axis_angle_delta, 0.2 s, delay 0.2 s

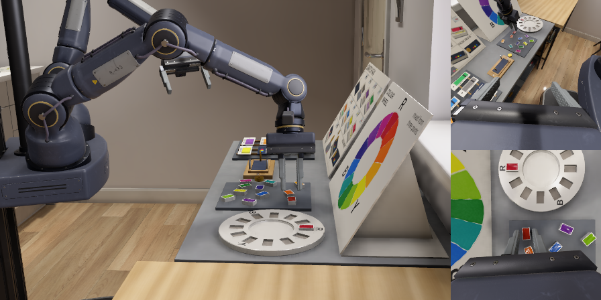R 599 -402 51, -9 -35 -93, -97 25 0, 26. L 430 49 233, 13 -72 -68, -99 -13 -5, 110. Camera 234 -1562 453, 18 95 -25, 98 -19 -4

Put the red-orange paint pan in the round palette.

right position: 0.0 0.0 -1.3; rotation: 0.30 -0.15 0.94 0.2
left position: 0.0 0.0 0.0; rotation: -0.31 -0.95 0.07 0.1
